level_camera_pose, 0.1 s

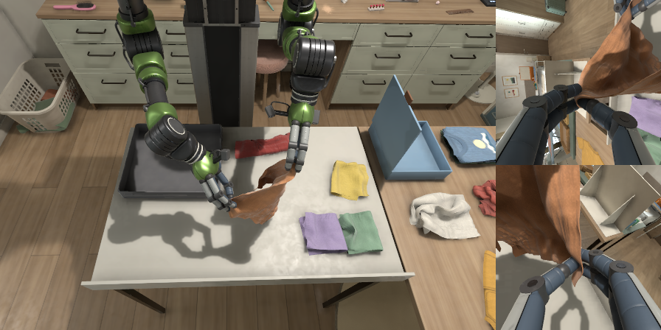R -26 671 324, 54 50 -68, -40 -56 -73, 0, tips 0 -6 146, 12 5 147, -12 6 148. L 122 535 360, -14 50 -86, 8 87 49, 0, tips 0 5 145, 12 -4 147, -12 -4 147. Base. Camera 868, 3 83 55, 100 -3 0
R494668331554550432460444427000t500500500i500500500m500500500 L531634340486550414508587549000t500500500i500500500m500500500 B500500500

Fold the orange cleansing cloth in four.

R491664335545551426464435433000t500518491i500486494m500485493 L533635342489550414506587549000t500485492i500512494m500513493
